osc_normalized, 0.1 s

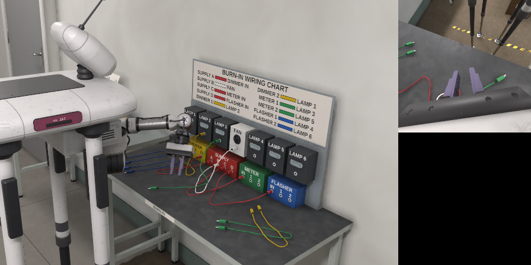R 575 40 108, -47 -35 -81, -60 80 0, 24. Camera -460 -1277 922, 62 70 -35, 76 -65 4

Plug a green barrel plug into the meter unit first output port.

[-0.035, 0.054, -0.018, 0.000, 0.001, -0.196, 0.57]
